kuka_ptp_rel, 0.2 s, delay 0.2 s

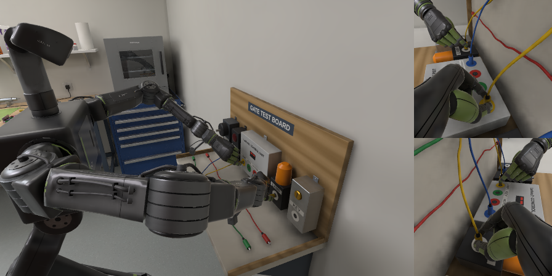R joints 99 41 -129 86 10 7 23, 631 -167 71, 76 2 -65, -4 100 0, 0, tips 16 37 124, 17 59 126, 7 45 62, -10 43 56, -22 42 51. L joints 97 31 -125 85 42 0 -6, 633 75 72, 77 -6 -63, 9 100 1, 1, tips 16 -36 124, 16 -58 125, 6 -46 62, -10 -43 56, -22 -42 51. Torso joints 433. Base. Camera 250 -684 585, 28 86 -42, 94 -33 -4

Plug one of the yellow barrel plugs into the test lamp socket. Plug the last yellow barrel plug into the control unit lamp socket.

R: PTP_REL {A1 -0.32, A2 -0.83, A3 -0.04, A4 -1.98, A5 0.11, A6 1.21, A7 0.26}
R: GRIP(0.0)
L: PTP_REL {A1 0.62, A2 -1.11, A3 -1.73, A4 -1.91, A5 0.49, A6 1.84, A7 0.83}
L: GRIP(0.0)
